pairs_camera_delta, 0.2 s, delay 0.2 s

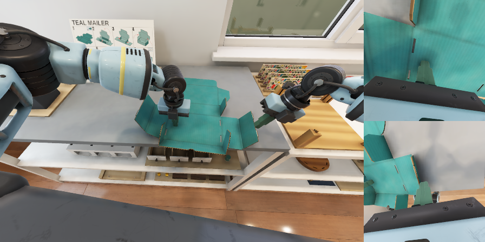R 283 13 485, -32 55 77, 94 31 17, 0. L -27 9 554, 1 62 79, 99 10 -9, 0. Base. Head 9 52. Camera 454, 0 -62 -78

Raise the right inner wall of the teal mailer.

R: position x=-57 y=-22 z=-13 rotation rx=-1.2 ry=+3.9 rz=-3.5 | L: position x=+1 y=+7 z=+7 rotation rx=-0.3 ry=+0.2 rz=-0.1 | base forward=+0 left=+0 turn_left=+0.0
